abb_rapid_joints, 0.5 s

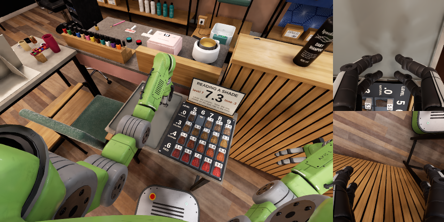R joints 48 -16 77 53 118 150 -20, 357 -504 75, 0 0 -100, 0 100 0, 126, tips 18 -74 147, 18 74 147, -18 74 147, -18 -74 147. L joints -10 17 46 45 127 140 -58, 588 108 58, -2 -1 -100, 97 -23 -1, 23, tips 19 19 147, 18 -19 147, -18 -19 146, -18 19 146. Torso joints 666. Base. Head 10 56. Camera 103 11 700, 54 10 -83, 18 -98 0
T_ROB_R: MoveAbsJ [48.1,-16.1,76.6,53.1,118.2,150.1,-19.9], vmax, fine, tool0;
T_ROB_R: g_MoveTo 126.1;
T_ROB_R: Set_thumb [18.5,-73.8,146.7];
T_ROB_R: Set_index [18.4,73.6,146.7];
T_ROB_R: Set_middle [-18.4,73.6,146.7];
T_ROB_R: Set_ring [-18.4,-73.6,146.7];
T_ROB_L: MoveAbsJ [-9.6,17.3,46.3,44.8,126.5,140.3,-57.8], vmax, fine, tool0;
T_ROB_L: g_MoveTo 22.8;
T_ROB_L: Set_thumb [18.6,19.3,146.8];
T_ROB_L: Set_index [18.4,-19.5,146.7];
T_ROB_L: Set_middle [-18.4,-18.9,146.2];
T_ROB_L: Set_ring [-18.4,19.3,146.5];
Set_torso [665.6];
Set_base [0.0,0.0,0.0];
Set_head [10.4,56.3];

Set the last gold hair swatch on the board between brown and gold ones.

T_ROB_L: MoveAbsJ [1.7,37.8,29.0,34.7,135.4,126.6,-57.3], vmax, fine, tool0;
T_ROB_L: Set_index [18.4,-19.2,146.6];
T_ROB_L: Set_middle [-18.4,-19.1,146.2];
T_ROB_L: Set_ring [-18.4,18.5,146.4];
Set_base [0.0,-0.1,0.0];
